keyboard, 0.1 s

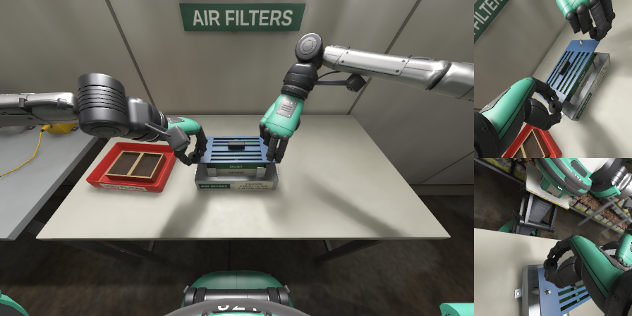R 108 306 280, -1 100 0, -53 0 -85, 24, tips 15 27 124, 24 66 125, 7 66 125, -10 42 57, -22 41 51. L -113 311 270, -1 100 0, -48 0 -88, 24, tips 15 -27 124, 24 -66 125, 6 -67 125, -10 -42 57, -22 -42 51. Base. Head 0 41. Camera 1274, 0 76 65, 100 0 0

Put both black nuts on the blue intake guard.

R> a1 r3 w11 q8 x15 L> r3 w7 q8 x15
